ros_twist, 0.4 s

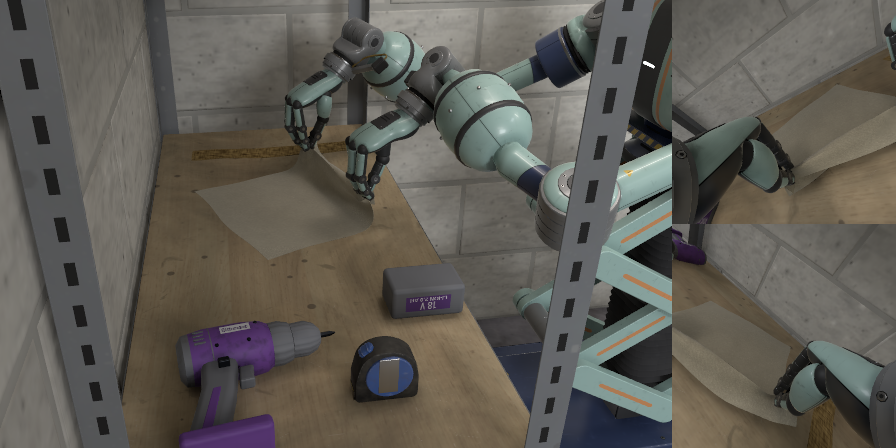R 658 -191 60, 9 5 -99, 96 27 10, 0, tips 15 39 124, 22 50 125, 4 48 125, -13 47 122. L 594 22 63, 12 0 -99, -96 -27 -12, 0, tips 16 -36 125, 21 -49 125, 4 -46 125, -12 -47 122. Camera 803 1014 534, -15 -87 -47, -99 16 0

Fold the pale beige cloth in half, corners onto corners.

right_twist: {linear: {x: 0.134, y: 0.066, z: 0.056}, angular: {x: 0.11, y: -0.22, z: 0.09}}
right_gripper: {position: 0.000}
right_thumb: {thumb_x: 0.000, thumb_y: 0.000, thumb_z: 0.000}
right_index: {index_x: 0.000, index_y: 0.000, index_z: 0.000}
right_middle: {middle_x: 0.000, middle_y: 0.000, middle_z: 0.000}
right_ring: {ring_x: 0.000, ring_y: 0.000, ring_z: 0.000}
left_twist: {linear: {x: 0.106, y: 0.057, z: 0.045}, angular: {x: 0.02, y: -0.26, z: 0.12}}
left_gripper: {position: 0.000}
left_thumb: {thumb_x: 0.000, thumb_y: 0.000, thumb_z: 0.000}
left_index: {index_x: 0.000, index_y: 0.000, index_z: 0.000}
left_middle: {middle_x: 0.000, middle_y: 0.000, middle_z: 0.000}
left_ring: {ring_x: 0.000, ring_y: 0.000, ring_z: 0.000}
